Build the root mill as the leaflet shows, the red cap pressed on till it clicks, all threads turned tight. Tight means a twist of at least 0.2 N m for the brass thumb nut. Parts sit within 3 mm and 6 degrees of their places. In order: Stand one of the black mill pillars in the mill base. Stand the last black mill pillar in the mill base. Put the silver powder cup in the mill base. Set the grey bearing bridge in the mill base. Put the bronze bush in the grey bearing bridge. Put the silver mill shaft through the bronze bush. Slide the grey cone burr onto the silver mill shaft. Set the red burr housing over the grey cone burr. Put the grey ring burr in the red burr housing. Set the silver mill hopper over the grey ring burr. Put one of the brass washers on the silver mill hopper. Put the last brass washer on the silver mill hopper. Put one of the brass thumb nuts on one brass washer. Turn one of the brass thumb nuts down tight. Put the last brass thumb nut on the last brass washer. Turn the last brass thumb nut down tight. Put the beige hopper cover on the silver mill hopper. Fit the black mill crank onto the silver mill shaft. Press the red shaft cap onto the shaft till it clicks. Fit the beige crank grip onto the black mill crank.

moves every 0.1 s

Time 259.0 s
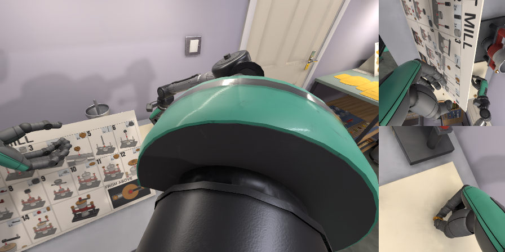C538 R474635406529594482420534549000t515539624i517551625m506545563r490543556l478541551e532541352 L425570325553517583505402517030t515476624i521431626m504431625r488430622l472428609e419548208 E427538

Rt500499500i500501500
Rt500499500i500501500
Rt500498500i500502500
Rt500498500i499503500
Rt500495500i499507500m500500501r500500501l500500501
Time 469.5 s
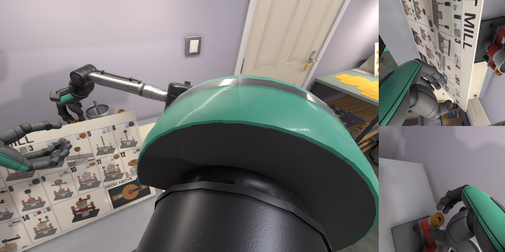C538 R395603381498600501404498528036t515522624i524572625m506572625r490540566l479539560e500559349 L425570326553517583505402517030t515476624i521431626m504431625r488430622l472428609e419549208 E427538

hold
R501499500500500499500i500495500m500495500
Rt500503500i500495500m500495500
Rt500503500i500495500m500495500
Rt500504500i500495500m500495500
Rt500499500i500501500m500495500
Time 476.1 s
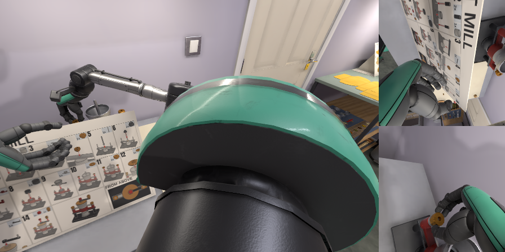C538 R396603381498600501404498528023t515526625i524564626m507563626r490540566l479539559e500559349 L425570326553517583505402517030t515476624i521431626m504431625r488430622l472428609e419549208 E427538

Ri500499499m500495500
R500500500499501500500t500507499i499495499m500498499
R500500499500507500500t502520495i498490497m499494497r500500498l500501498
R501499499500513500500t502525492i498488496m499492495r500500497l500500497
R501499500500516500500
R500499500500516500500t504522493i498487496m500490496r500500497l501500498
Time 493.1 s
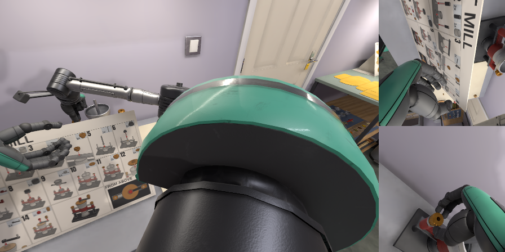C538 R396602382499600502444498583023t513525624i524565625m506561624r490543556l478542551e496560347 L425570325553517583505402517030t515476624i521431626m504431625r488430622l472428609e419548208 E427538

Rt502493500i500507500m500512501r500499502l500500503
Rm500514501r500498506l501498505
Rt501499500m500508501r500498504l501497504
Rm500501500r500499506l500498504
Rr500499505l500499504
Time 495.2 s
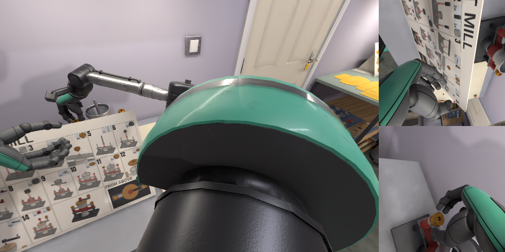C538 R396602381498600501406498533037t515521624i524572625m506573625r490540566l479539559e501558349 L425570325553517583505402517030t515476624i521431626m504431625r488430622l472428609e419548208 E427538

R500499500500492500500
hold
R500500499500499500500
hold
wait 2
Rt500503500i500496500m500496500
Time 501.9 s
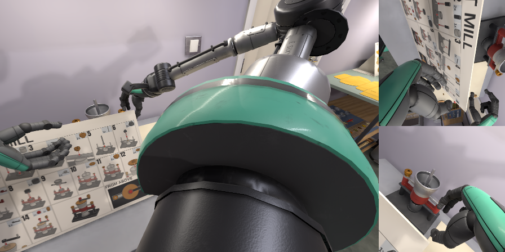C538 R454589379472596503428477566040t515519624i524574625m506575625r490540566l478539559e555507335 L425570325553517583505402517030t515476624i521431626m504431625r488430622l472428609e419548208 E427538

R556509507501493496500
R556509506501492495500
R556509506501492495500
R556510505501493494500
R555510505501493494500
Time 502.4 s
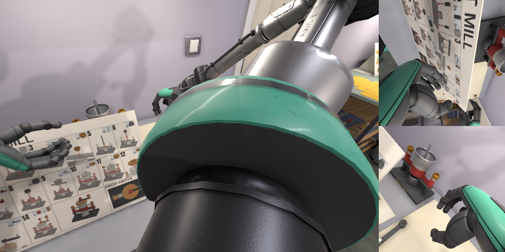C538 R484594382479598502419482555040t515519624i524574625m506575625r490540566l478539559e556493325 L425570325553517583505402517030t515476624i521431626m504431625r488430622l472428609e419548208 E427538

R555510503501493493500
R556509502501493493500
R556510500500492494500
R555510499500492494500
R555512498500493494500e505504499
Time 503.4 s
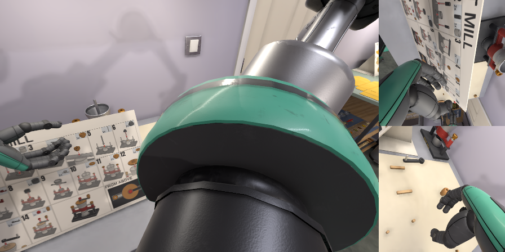C538 R541608382496600501405496531040t515519624i524574625m506575625r490540566l478539559e559496325 L425570325553517583505402517030t515476624i521431626m504431625r488430622l472428609e419548208 E427538

R550524504500493498500
R549527506500493498500
R544529506
R537529506500498499500
R523524504
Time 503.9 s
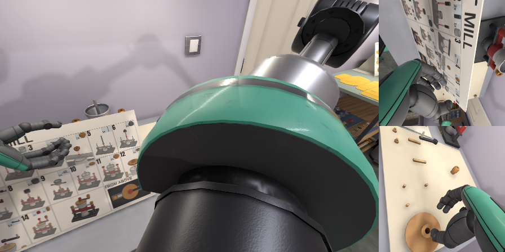C538 R564622384498600500403498522040t515519624i524574625m506575625r490540566l478539559e564514332 L425570325553517583505402517030t515476624i521431626m504431625r488430622l472428609e419548208 E427538

R510518502
R503510500
hold
hold
hold
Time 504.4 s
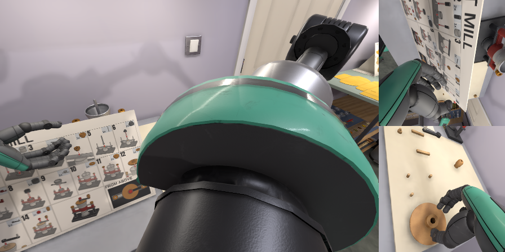C538 R567627385499600501402499522040t515519624i524574625m506575625r490540566l478539559e564519334 L425570325553517583505402517030t515476624i521431626m504431625r488430622l472428609e419548208 E427538

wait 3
R499500499
hold
hold
R500499500
hold
R500501500
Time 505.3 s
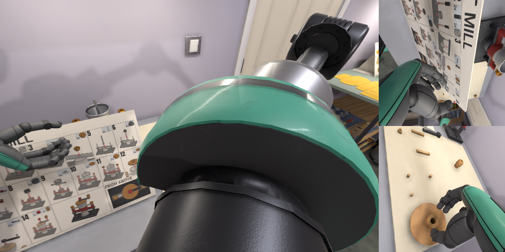C538 R567627385499600501402499522040t515519624i524574625m506575625r490540566l478539559e564519333 L425570325553517583505402517030t515476624i521431626m504431625r488430622l472428609e419548208 E427538

R499504499
R499508499
R499512499
R500512500
R500509500
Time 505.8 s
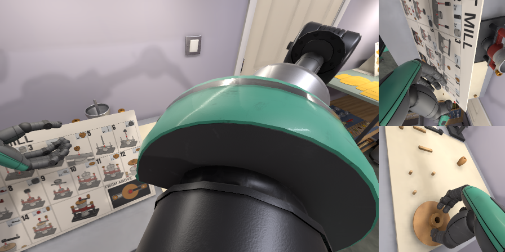C538 R567631385499600501403498522040t515519624i524574625m506575625r490540566l478539559e564522334 L425570325553517583505402517030t515476624i521431626m504431625r488430622l472428609e419548208 E427538

R500506500
hold
hold
hold
Rt500505500i500496500m500495500
hold
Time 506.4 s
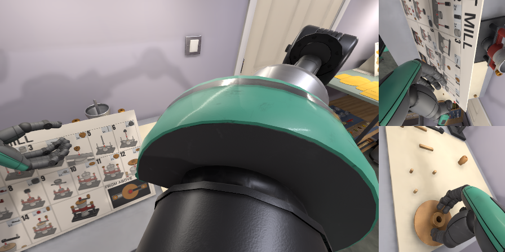C538 R567633385499600501402499522035t515522624i524572625m506572625r490540566l478539559e564523335 L425570325553517583505402517030t515476624i521431626m504431625r488430622l472428609e419548208 E427538

Ri500496500m500495500
Rt500503500i500496500m500495500
Rt500503500i500496500m500495500
Rt500503500i500496500m500495500
Rt500503500i500496500m500495500
Rt500499500i500496500m501500500
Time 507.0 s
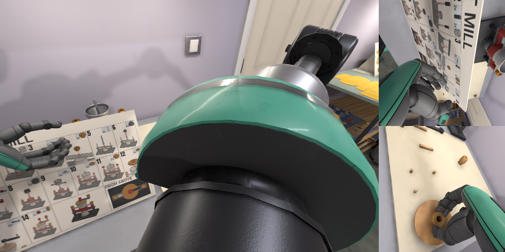C538 R567633385499600501402499522024t515526624i524566625m506564626r490540566l478539559e564523335 L425570325553517583505402517030t515476624i521431626m504431625r488430622l472428609e419548208 E427538

Rt501500500i500501500m500499500
Rt501508498i499498499m500496498
Rt501516496i499495498m500492497r500500497l501500497
Rt501518496i499492498m500492497
Rt501516496i499492498r500500497
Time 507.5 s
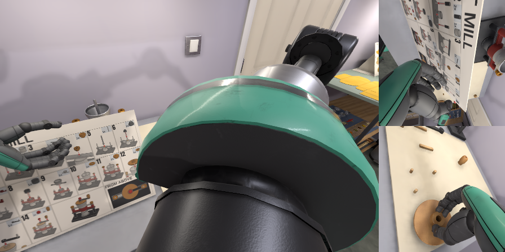C538 R567633385499600501402499522021t515528624i524565625m507563625r490540563l479539557e564523335 L425570325553517583505402517030t515476624i521431626m504431625r488430622l472428609e419548208 E427538

Ri499491498m499492497r500500497l501500498
Rl501500498
Rr500500497l500500498
Rr500500497l500500498
R500499499
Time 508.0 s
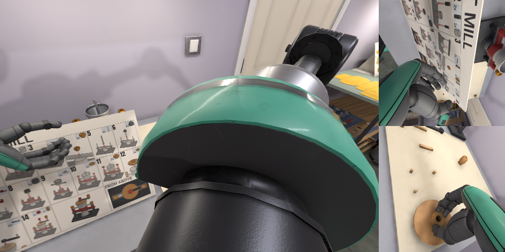C538 R567633385499600501402499522021t515528624i524565625m506563625r491540559l479539554e564523335 L425570325553517583505402517030t515476624i521431626m504431625r488430622l472428609e419548208 E427538

Rt500516495r499501498l500501498
hold
R500498500
R500496500r500501499l500501499
R500493500
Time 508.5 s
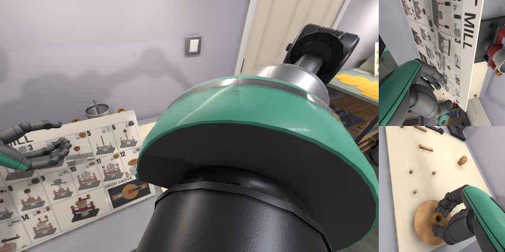C538 R567632385499600501402499522021t515528624i524565625m506563625r490541557l478541552e564522335 L425570325553517583505402517030t515476624i521431626m504431625r488430622l472428609e419548208 E427538

R500489500
R500488500r500501499l500501499
R500490500
R500493500500500501500
hold
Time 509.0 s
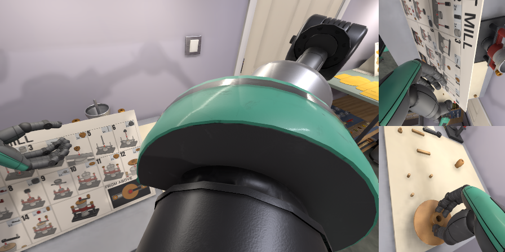C538 R567627385498600501402498522021t515528624i524565625m506563625r490542556l478542551e564519334 L425570325553517583505402517030t515476624i521431626m504431625r488430622l472428609e419548208 E427538

hold
hold
R498493500
R493486500
R482477501
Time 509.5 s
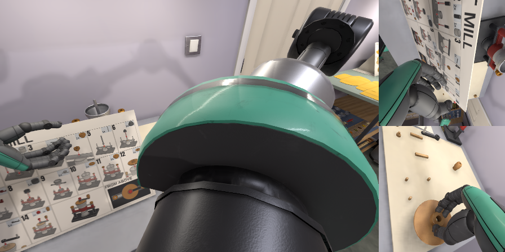C538 R565623385498600501403498522021t515528624i524565625m506563625r490542556l478542551e564516333 L425570325553517583505402517030t515476624i521431626m504431625r488430622l472428609e419548208 E427538

R469471502501501499500
R458469502503502497500
R450471501505503494500
R446474499508503492500
R445476498511502490500
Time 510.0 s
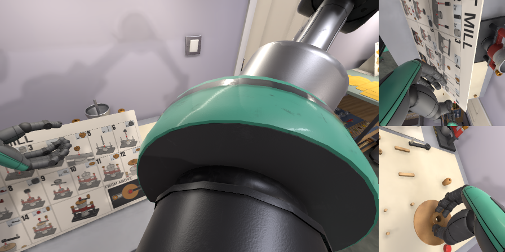C538 R542609386509599510404506526021t515528624i524565625m506563625r490542556l478542551e558497326 L425570325553517583505402517030t515476624i521431626m504431625r488430622l472428609e419548208 E427538

R445479498513502488500t501517495i498490497m500492497r500501500
R445481498513502487500t502518495
R444482497513502487500
R445482498513502488500
R450483499512502491500
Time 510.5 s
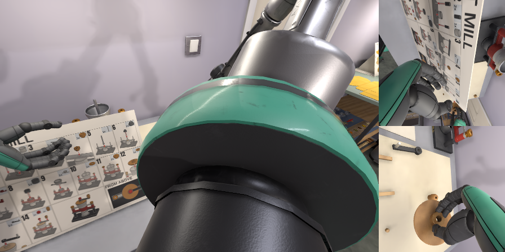C538 R515599386531590531408520533021t515528624i523565625m506563625r490543556l478542551e547483320 L425570325553517583505402517030t515476624i521431626m504431625r488430622l472428609e419548208 E427538

R456485500509502494500e484492501
R459485500507501495500e486495503
R455483500505501496500e483495504
R449480501503501499500e480495505
R446479502500502503500e482497505
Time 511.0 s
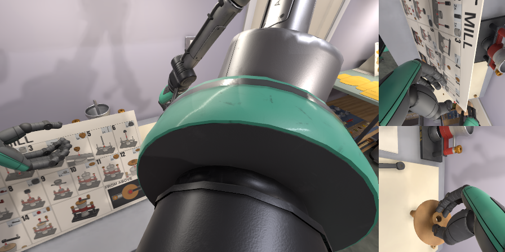C538 R491590386538585538410523538021t515528624i523565625m506563625r490543556l478542551e536480322 L425570326553517583505402517030t515476624i521431626m504431625r488430622l472428609e419549208 E427538

R446478503497502506500e493504508
R448477504494502509500e512517516
R449476504491502512500e527532525
R450477505489502514500e524538529
R451479505488502515500
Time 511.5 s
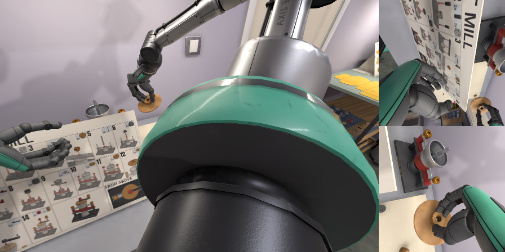C538 R463579388522594524409512539021t515528624i523565625m506563625r490543556l478542551e541490331 L425570325553517583505402517030t515476624i521431626m504431625r488430622l472428609e419548208 E427538

R450479506488503515500
R448480506488503515500
R447482505488502514500t500518495
R447485505490502512500e476527523
R447489505493502509500e466518518
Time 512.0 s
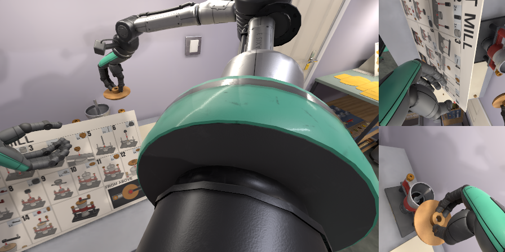C538 R436570390500600503409499542021t514528624i523565625m506563625r490543556l478542551e536506344 L425570325553517583505402517030t515476624i521431626m504431625r488430622l472428609e419548208 E427538

R446494504495502507500e460512514
R448503503498502504500e456508510
R454510503
R469514501501500501500
R484513499
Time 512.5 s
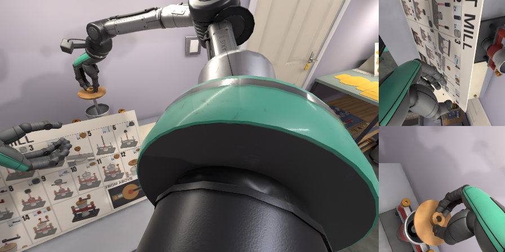C538 R415573392497600499410497544021t514528624i523564625m506563625r490543556l478542551e516510349 L425570325553517583504402517030t515476624i521431626m504431625r488430622l472428609e420548208 E427538

R495508499
hold
hold
hold
hold
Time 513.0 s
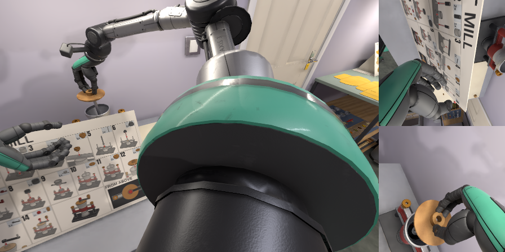C538 R414574392496600500410496544021t514528624i523564625m506563625r490543556l478542551e514510349 L425570325553517583505402517030t515476624i521431626m504431625r488430622l472428609e419548208 E427538

R500501500t502518495
R501502500
R502504500500500499500
R502505500
R502505500500500499500
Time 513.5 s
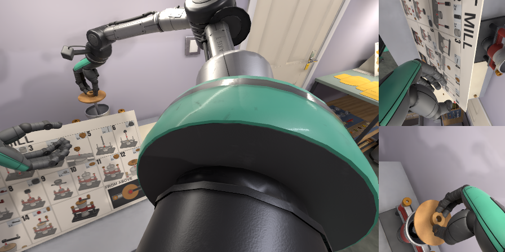C538 R415576392497600500410497544021t514528624i523564625m506563625r490543556l478542551e514510349 L425570325553517583505402517030t515476624i521431626m504431625r488430622l472428609e419548208 E427538

R501505500
R501505499
R500504499
R500504500
R500503500
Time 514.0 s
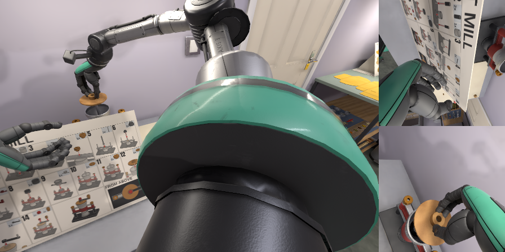C538 R415579392497600500410497544021t514528624i523564625m506563625r490543556l478542551e514511349 L425570325553517583505402517030t515476624i521431626m504431625r488430622l472428609e419548208 E427538

hold
hold
hold
R500503499
R500508499
R500514500
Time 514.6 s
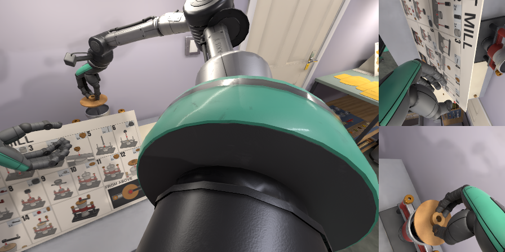C538 R415581392497600500410497544021t514528624i523564625m506563625r490543556l478542551e513512350 L425570326553517583505402517030t515476624i521431626m504431625r488430622l472428609e419548208 E427538

R500517500
R501518500
R501516500
R501513500
R500509500
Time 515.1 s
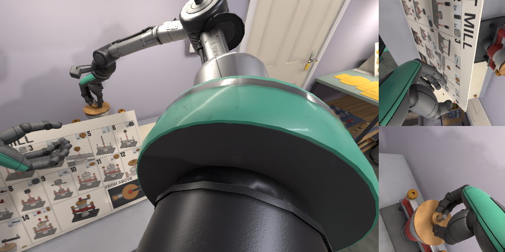C538 R415589392497600500410497544021t514528624i523564625m506563625r490543556l478542551e512514350 L425570325553517583505402517030t515476624i521431626m504431625r488430622l472428609e419548208 E427538

hold
R500501499
Rt503518494
R500501500500501499500
hold
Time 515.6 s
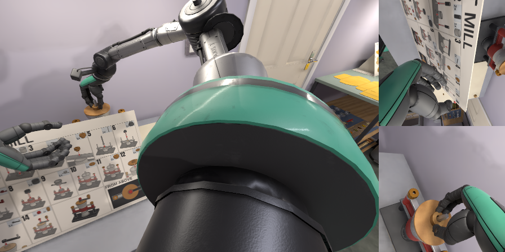C538 R415590392497600500410497544021t514528624i523564625m506563625r490543556l478542551e511514350 L425570325553517583505402517030t515476624i521431626m504431625r488430622l472428609e419548208 E427538

hold
Rt502513497i499492498m500494498
Rt501505499i500497499m500498499
Rt500499500i500501500m500501500
Rt500499500m500501500
Rt500499500i500502500m500502500
Rt500498500i500502500m500502500
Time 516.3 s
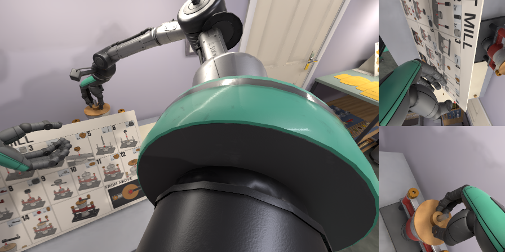C538 R415591392498600500411498545025t514526624i523567625m506565625r490543556l478542551e511514350 L425570325553517583505402517030t515476624i521431626m504431625r488430622l472428609e419548208 E427538

Rt500494500i500506500m500507500r500499501l500499501
Rt501492500i500506500m500508500r500499502l501497503
Rt501495500r500498506l500499504
Rt500499500r500499504l501498504
Rt500501500l501499505
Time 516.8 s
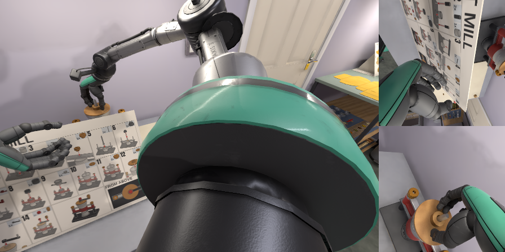C538 R415591392498600500411498545039t515519624i524573625m506573625r490541561l478539555e511514350 L425570325553517583505402517030t515476624i521431626m504431625r488430622l472428609e419548208 E427538

Rr500498503
Rr500498503
Rr500499503l500500502
R500498499
R500495499r500501501
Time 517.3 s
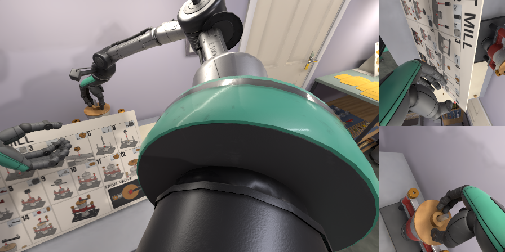C538 R415590392498600500411498545038t515520624i524573625m506573625r490539565l479539559e511514350 L425570325553517583505402517030t515476624i521431626m504431625r488430622l472428609e419548208 E427538

R500490500r500501501
R500482500
R500476500
R500478500
R501485500
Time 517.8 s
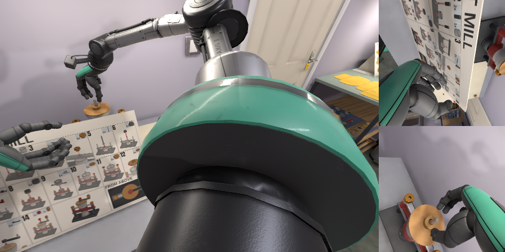C538 R415581392498600500411498545038t515520624i524573625m506573625r490540566l479539560e513512350 L425570326553517583505402517030t515476624i521431626m504431625r488430622l472428609e419548208 E427538

R500493500
hold
hold
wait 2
Rt500497501i500505501m500496498
Rt500487502i497516502m499483487
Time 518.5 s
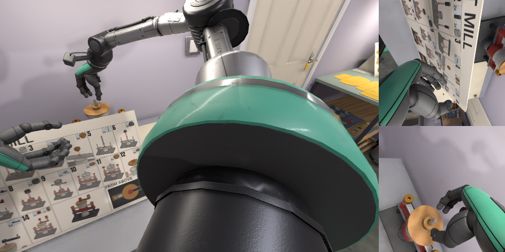C538 R415580392498600500411498545039t515519624i524574626m506572625r490540566l479539560e513512350 L425570325553517583505402517030t515476624i521431626m504431625r488430622l472428609e419548208 E427538

Rt500476501i495522501m499472467
Rt500474498i493524497m500478459
Rt500482497i494516496m501490467
Ri497509497m501497486
Rm501499494
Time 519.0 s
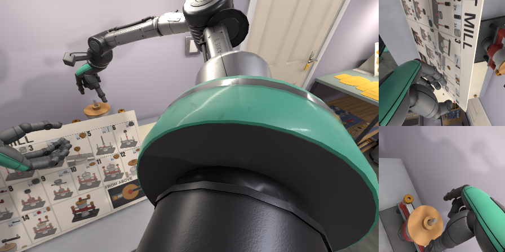C538 R415580392498600500411498545070t515489623i515605624m506543578r490540566l479539560e513512350 L425570325553517583505402517030t515476624i521431626m504431625r488430622l472428609e419548208 E427538

Rm500500497
hold
hold
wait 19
R506497499t500502501i499491502e506497499
R514495498500499500500t500507501i499485502e515499500
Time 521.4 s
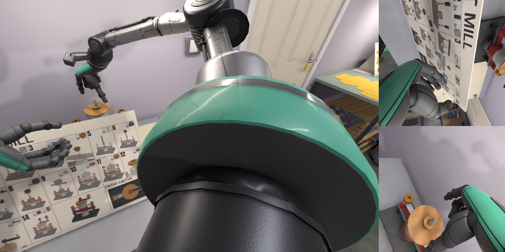C538 R416580392498600500411498545070t515489623i515603624m506543575r490540566l479539560e514511349 L425570325553517583505402517030t515476624i521431626m504431625r488430622l472428609e420548208 E427538

R526492496500496500500t500512501i500483501e531507502
R536493493500492500500t500513501i500488500e541510501
R541499491500489500500i500488500e543511499
R541506489500489499500i500487500e538506495
R539516488499488498500t500503498i500488500e532500492
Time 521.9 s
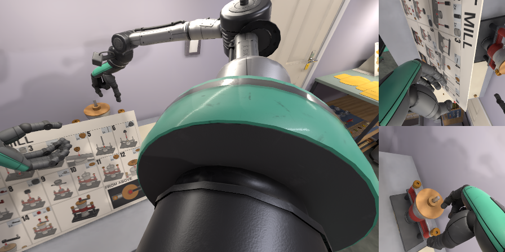C538 R432579388497600501405497532042t515504625i515579625m506543575r490540566l479539560e533515349 L425570325553517583505402517030t515476624i521431626m504431625r488430622l472428609e419549208 E427538

R539526488499488498500t500507499i500495500
R538534488499487499500t500510500i500496500
R536538487500486499500t500511500
R533541487500486499500t500511500
R531542488500487499500t500501500i500496500
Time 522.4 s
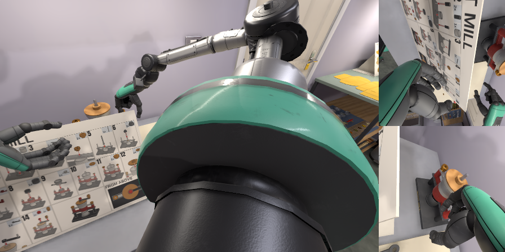C538 R451596381499600500400498509025t515517625i515572625m506543575r490540566l479539560e544516345 L425570325553517583505402517030t515476624i521431626m504431625r488430622l472428609e419548208 E427538

R529544488499487499500t501506499i501490498m500500498r500500499l500500498
R527544489500486499500t500503500i500501500m500501500r500500501l501500500
R524544490500487499500t500506499i500498499m500501500r499500500l501500500
R519542492500490499500t499501500i499505501m500500501r500500501l500500501
R513535495500494499500
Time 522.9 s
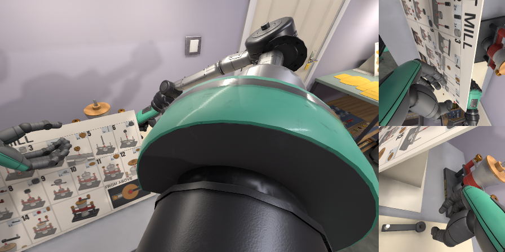C538 R463618376500600500401500487018t515523624i515568625m506544574r490540566l479539559e547524346 L425570325553517583505402517030t515476624i521431626m504431625r488430622l472428609e419548208 E427538

R506524497
R502513499
hold
hold
hold
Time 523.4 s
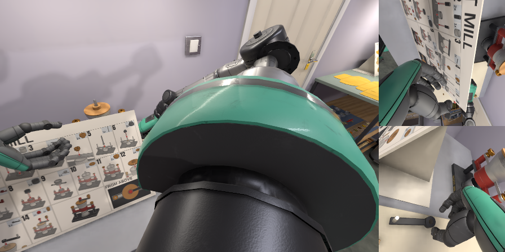C538 R465625375500600500401500485020t515522624i515571626m506543574r490540566l479539560e546527347 L425570325553517583505402517030t515476624i521431626m504431625r488430622l472428609e419548208 E427538

R500502500500501500500
R500504500500502500500
R500508500500504500500
R499511499500506500500
R499515499500505500500
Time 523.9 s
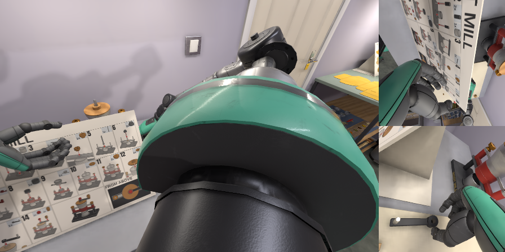C538 R465629375500600500400500491020t515522624i515571626m506543574r490540566l479539560e545528348 L425570325553517583505402517030t515476624i521431626m504431625r488430622l472428609e419548208 E427538

R500516500
R500514500
R500510500
R501505500500501500500
R500501500
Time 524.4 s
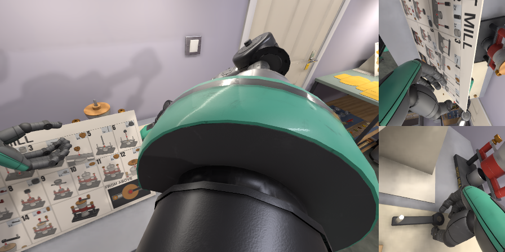C538 R465635375500600500400500493020t515522624i515571626m506543574r490540566l479539560e543531349 L425570325553517583505402517030t515476624i521431626m504431625r488430622l472428609e419548208 E427538

hold
hold
Rt500505500i500494500
hold
Ri500494500
Rt500504500i500494500
